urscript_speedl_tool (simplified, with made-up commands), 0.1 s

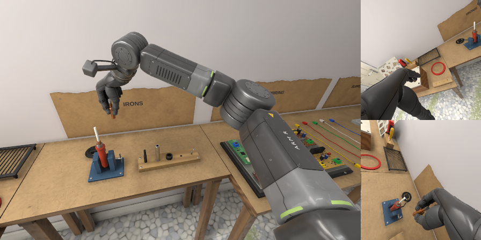R -209 276 467, 1 100 0, -84 1 55, 4, tips 16 35 124, 24 56 126, 7 53 125, -10 42 58, -22 41 53. L -530 167 -41, 0 100 0, 51 0 -86, 96, tips 15 12 123, 21 -106 124, 4 -106 125, -13 -107 122, -28 -104 102. Base. Head -31 28. Camera 559, 3 54 84, 100 -5 0

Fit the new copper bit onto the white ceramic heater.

right: speedl(in_tool([0.136, 0.119, 0.046, 0.00, 0.00, 0.00]), a=5)
right: rq_move(255)
right: set_thumb([0.000, 0.000, 0.000])
right: set_index([0.000, 0.000, 0.000])
right: set_middle([0.000, 0.000, 0.000])
right: set_ring([0.000, 0.000, 0.000])
right: set_little([0.000, 0.000, 0.000])
left: speedl(in_tool([0.000, 0.000, 0.000, 0.00, 0.00, 0.00]), a=5)
left: rq_move(0)
left: set_thumb([0.000, 0.000, 0.000])
left: set_index([0.000, 0.000, 0.000])
left: set_middle([0.000, 0.000, 0.000])
left: set_ring([0.000, 0.000, 0.000])
left: set_little([0.000, 0.000, 0.000])
set_base([0.000, 0.000, 0.00])
set_head([0.00, 0.00])
